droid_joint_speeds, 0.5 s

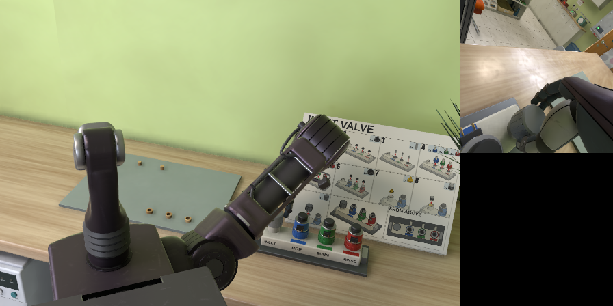R joints -26 125 -25 80 0 72 53, 355 -449 86, 0 1 -100, 16 99 0, 47, tips 13 10 104, 20 69 106, 5 69 105, -8 34 56, -18 33 50. Torso joints 662. Base. Camera -566 66 877, 79 -33 -51, -36 -93 5

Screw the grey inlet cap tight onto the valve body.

[0.03, 0.00, -0.03, 0.01, 0.00, -0.02, 0.01, 0.55, 0.000, 0.011, 0.000, 0.000, -0.010, 0.000, 0.000, -0.011, 0.000, 0.000, 0.000, 0.000, 0.000, 0.000, 0.000, 0.000, 0.000, 0.000, 0.000]
